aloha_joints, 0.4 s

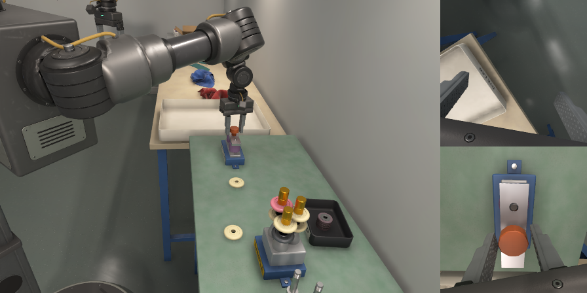R joints 100 16 -127 67 -61 21 87, 638 -230 111, 0 0 -100, -84 55 0, 43. L joints 131 31 -128 93 -75 33 144, 550 313 337, 0 0 -100, 0 100 0, 110. Torso joints 803. Base. Camera -200 -732 619, 71 48 -51, 58 -81 6
[2.283, 0.545, -2.226, 1.615, -1.308, 0.583, 2.518, 1.00, 1.744, 0.274, -2.213, 1.178, -1.068, 0.374, 1.526, 0.39, 0.803, 0.000, 0.000, 0.000]

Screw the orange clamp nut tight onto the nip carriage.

[2.283, 0.547, -2.226, 1.618, -1.307, 0.582, 2.519, 1.00, 1.753, 0.268, -2.241, 1.184, -1.044, 0.390, 0.576, 0.39, 0.803, 0.000, 0.000, 0.000]
